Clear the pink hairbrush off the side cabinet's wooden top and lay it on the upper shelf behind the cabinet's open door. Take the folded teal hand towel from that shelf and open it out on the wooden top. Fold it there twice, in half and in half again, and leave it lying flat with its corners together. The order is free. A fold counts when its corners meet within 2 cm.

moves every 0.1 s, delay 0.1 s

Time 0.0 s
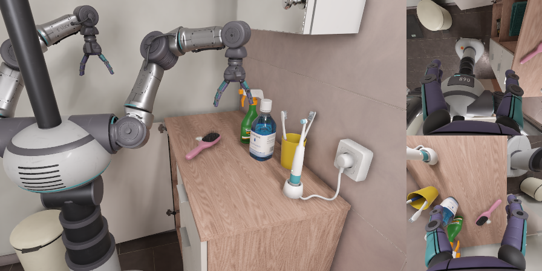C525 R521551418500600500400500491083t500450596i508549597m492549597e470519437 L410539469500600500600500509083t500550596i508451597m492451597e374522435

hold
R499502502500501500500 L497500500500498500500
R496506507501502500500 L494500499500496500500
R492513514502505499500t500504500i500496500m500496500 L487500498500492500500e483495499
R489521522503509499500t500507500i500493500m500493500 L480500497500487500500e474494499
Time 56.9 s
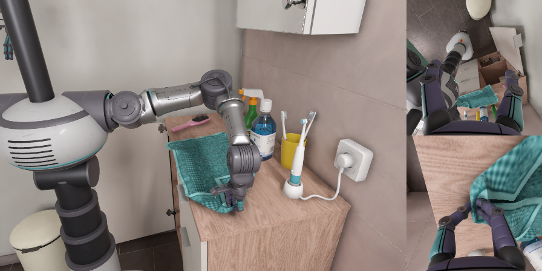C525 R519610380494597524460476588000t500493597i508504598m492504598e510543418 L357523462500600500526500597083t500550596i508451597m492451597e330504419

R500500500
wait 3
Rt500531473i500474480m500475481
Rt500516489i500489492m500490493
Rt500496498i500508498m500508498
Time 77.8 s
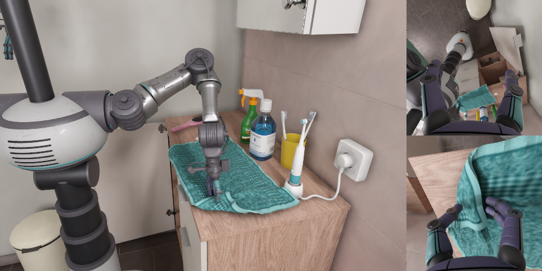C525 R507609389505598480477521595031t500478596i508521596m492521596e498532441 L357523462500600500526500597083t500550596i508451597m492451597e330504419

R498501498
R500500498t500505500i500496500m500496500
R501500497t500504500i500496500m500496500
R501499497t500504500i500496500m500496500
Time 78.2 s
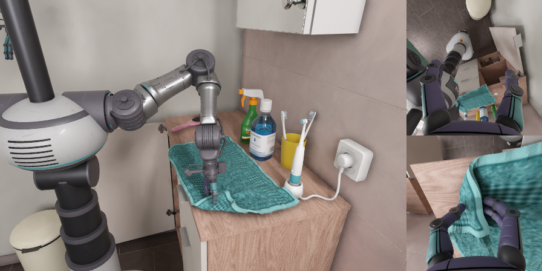C525 R505609388505598479477522595022t500483596i508517596m492517596e499533440 L357523462500600500526500597083t500550596i508451597m492451597e330504419

R501499497t500504500i500496500m500496500
R501499497t500504500i500496500m500496500
R501499497t500504500i500496500m500496500
R501498497t500504500i500496500m500496500
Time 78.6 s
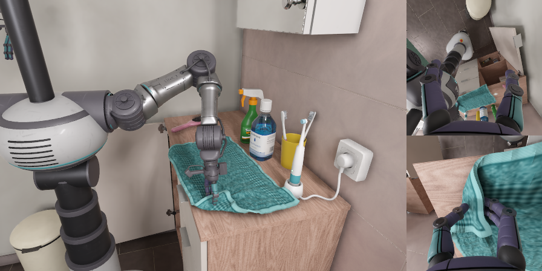C525 R506609387505598479477522595014t500488596i508513596m492513596e499533439 L357523462500600500526500597083t500550596i508451597m492451597e330504419

R501497498t500504500i500496500m500496500
R502497498t500504500i500496500m500496500
R502498498t500505500i500496500m500496500
R501498498t500505500i500496500m500495500
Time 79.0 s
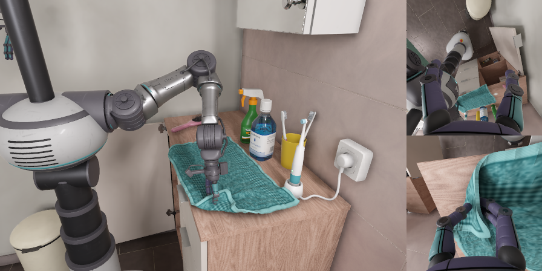C525 R507608386505598479477522595005t500492596i508508596m492509597e499533439 L357523462500600500526500597083t500550596i508451597m492451597e330504419

R501499498t500506499i500495500m500494499
R501499499t500507499i500495500m500493499
R500499499t500505499i500494500m500492499
R499494498t500503499i500493499m500491499
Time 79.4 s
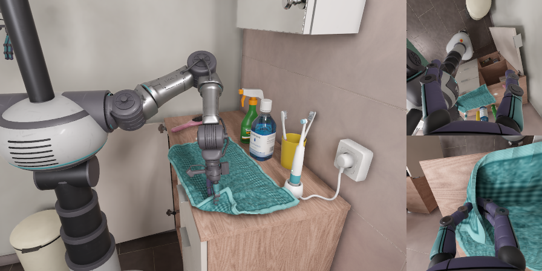C525 R507608385505598479477522595003t500493598i508507598m492509598e499533439 L357523462500600500526500597083t500550596i508451597m492451597e330504419

R498490496t500503498i500491498m500490498
R498488495t500507497i500495498m500493497
R498488496t500522488i500485492m500483491
R499492498t500532475i500476483m500474482
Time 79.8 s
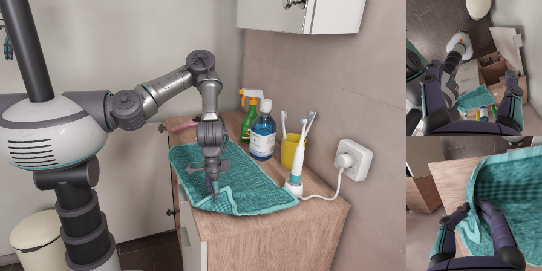C525 R506604384505598479477521595003t500491598i508504598m492506599e499532440 L357523462500600500526500597083t500550596i508451597m492451597e330504419

Rt500536465i500470476m500469475
hold
hold
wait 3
R500500498501502499500
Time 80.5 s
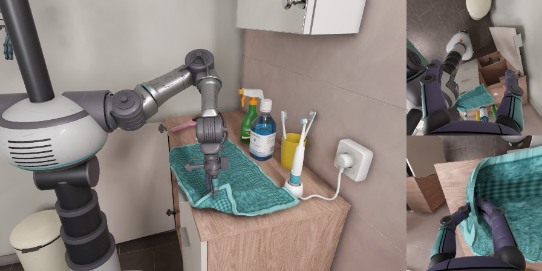C525 R506603384505598479477522595000t500494597i508504598m492505598e498532440 L357523462500600500526500597083t500550596i508451597m492451597e330504419

R499500497501506498500
R498501496502511497500
R498501496503515495500t500534467e504498492
R497501494504519494500
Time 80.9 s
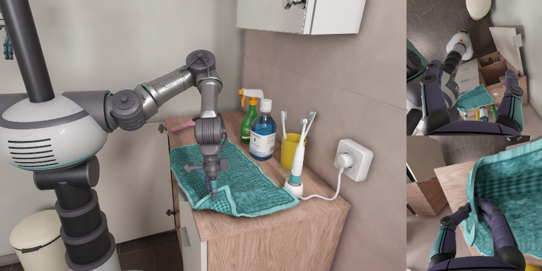C525 R506603382506598481488520597000t500494597i508504598m492505598e499532439 L357523462500600500526500597083t500550596i508451597m492451597e330504419

R497501493504523493500
R497502493505524493500
R497503493506524492500
R496504493507523492500
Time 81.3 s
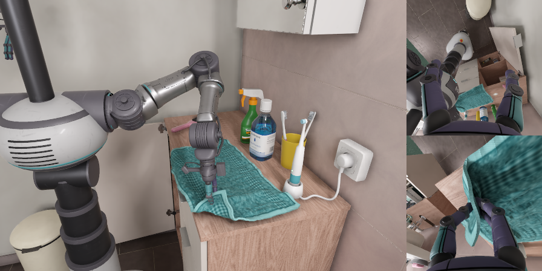C525 R505604380510598485522513597000t500494596i508504598m492505598e502533435 L357523462500600500526500597083t500550596i508451597m492451597e330504419

R496504493508523492500
R496504493508523492500
R496504493508523492500
R496504493509523492500
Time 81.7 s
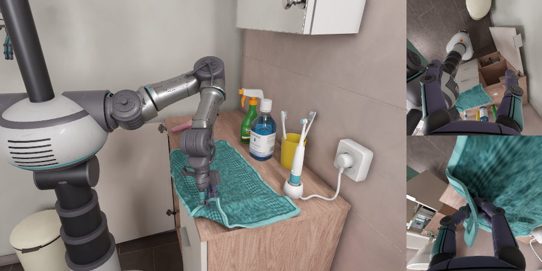C525 R503606377518598491554498584000t500495596i508504598m492505598e505535429 L357523462500600500526500597083t500550596i508451597m492451597e330504419

R497505493510522493500
R497506494511522494500
R497506495512522495500t500532469
R498505495511520496500
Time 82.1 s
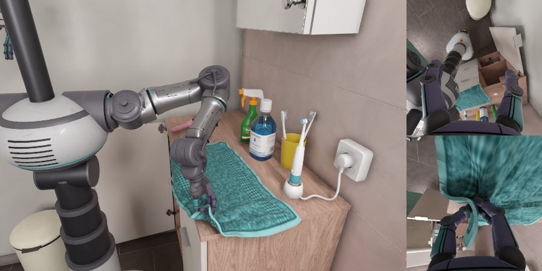C525 R502608374526597498577480560000t500496596i508504598m492505598e508540422 L357523462500600500526500597083t500550596i508451597m492451597e330504419

R498505496510516497500
R498504497507511498500
R499503498504507498500
R500502499502504499500
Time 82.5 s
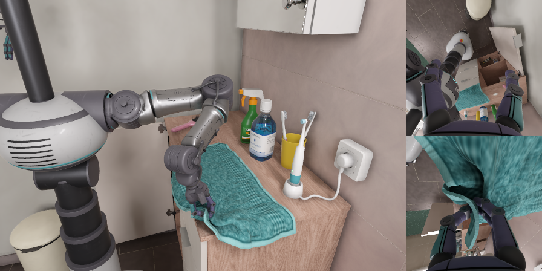C525 R501609373530595505587471540000t500496596i508504598m492505598e510546417 L357523462500600500526500597083t500550596i508451597m492451597e330504419

hold
hold
hold
hold
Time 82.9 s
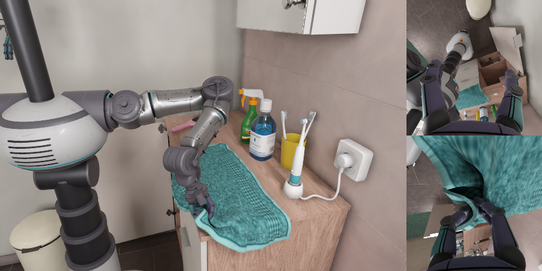C525 R501609373531595505588470537000t500496596i508504598m492505598e510546416 L357523462500600500526500597083t500550596i508451597m492451597e330504419

hold
hold
hold
hold
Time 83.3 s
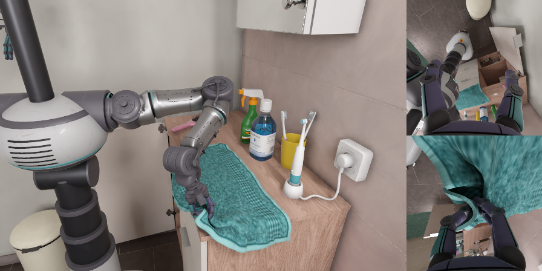C525 R501609373531595505588470537000t500496596i508504598m492505598e510546416 L357523462500600500526500597083t500550596i508451597m492451597e330504419

hold
hold
hold
hold
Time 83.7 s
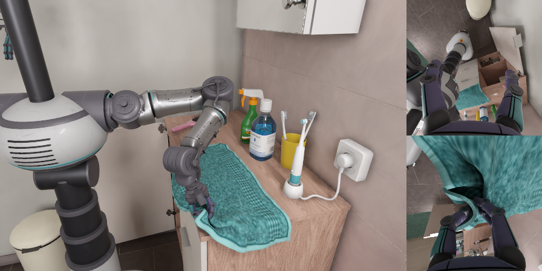C525 R501609373531595505588470537000t500496596i508504598m492505598e510546416 L357523462500600500526500597083t500550596i508451597m492451597e330504419

hold
hold
hold
hold
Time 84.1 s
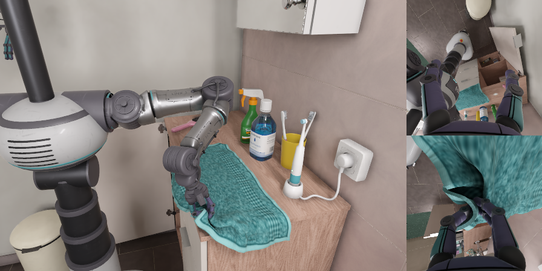C525 R501609373531595505588470537000t500496596i508504598m492505598e510546416 L357523462500600500526500597083t500550596i508451597m492451597e330504419

R502502501
R505502503499498500500
R508501506499497500500
R510501508499496500500m500470476
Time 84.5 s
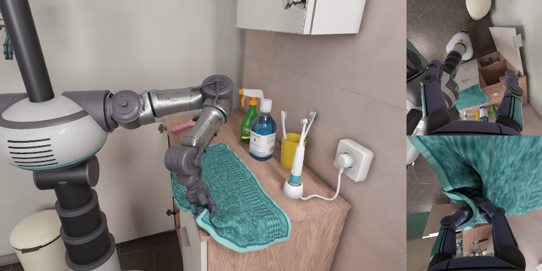C525 R502609374531595505587470538000t500496596i508504598m492505598e510546417 L357523462500600500526500597083t500550596i508451597m492451597e330504419

R512502510499496500500
R514501511498495500500e495484507
R514500511498495500500e495485508
R513500510499496500500e496490507
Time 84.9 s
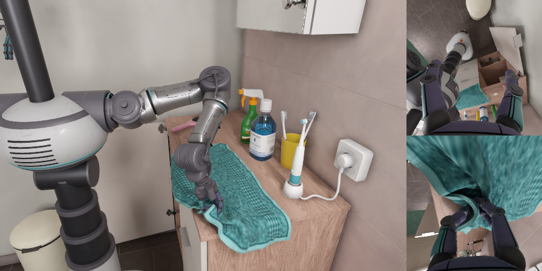C525 R507610378531595505585471544000t500496596i508504598m492505598e509541421 L357523462500600500526500597083t500550596i508451597m492451597e330504419

R509501507e497494504
R505501504500499500500
hold
R501500500500499500500
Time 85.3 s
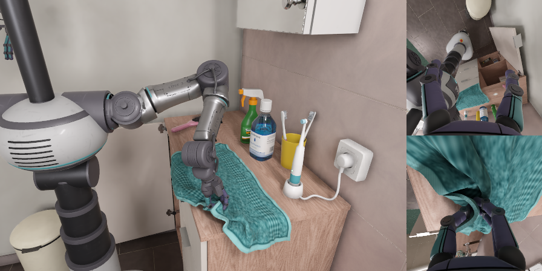C525 R510610380530595505584471547000t500496596i508504598m492505598e507537423 L357523462500600500526500597083t500550596i508451597m492451597e330504419

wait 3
Rt500529474i500473479m500473480
Rt500514489i500489491m500488491
R500501500t500492499i500509498m500509498
Rt500482501i500516499m500516499
